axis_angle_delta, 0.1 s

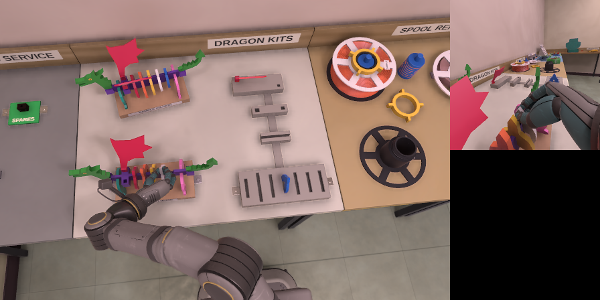R 492 251 121, 76 -4 -64, 2 -100 8, 2, tips 13 33 105, 17 48 105, 3 47 105. Base. Camera 213 139 981, 35 -6 -93, -11 -99 3

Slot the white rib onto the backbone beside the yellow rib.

position: 0.0 -0.2 -0.2; rotation: 0.01 0.99 -0.11 0.4; gripper: 0.0; thumb: 0.0 -0.1 0.0; index: 0.0 0.0 0.0
base: 0.0 0.0 0.0
